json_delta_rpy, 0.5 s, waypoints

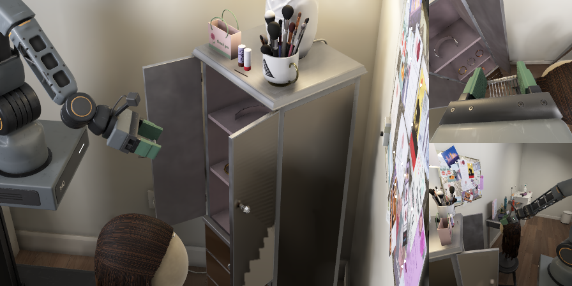R 462 -125 165, 87 14 -48, 15 -99 -1, 59. Camera 822 -1440 1127, -13 80 -58, 99 15 -2

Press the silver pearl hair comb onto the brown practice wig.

{"arm": {"position": {"x": -38.7, "y": -192.8, "z": 6.9}, "rotation": {"roll": -0.3, "pitch": 2.0, "yaw": -18.3}, "grip": 0.53}}
